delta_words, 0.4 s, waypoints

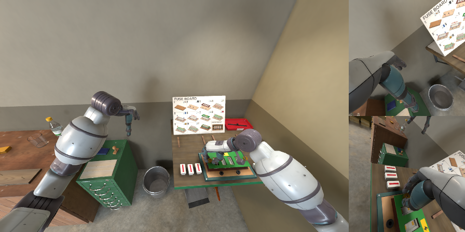R 210 606 379, 0 100 -1, -83 1 56, 15, tips 21 41 153, 34 76 155, 9 77 155. L -251 473 530, 0 100 0, -8 0 -100, 119, tips 21 13 152, 30 -130 154, 6 -130 154. Base. Camera 683, 0 61 80, 100 0 0

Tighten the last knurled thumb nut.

R left 2 down 2 near 1 cw 25 close 15t502522492i498489496m499487495 L right 0 B500500500
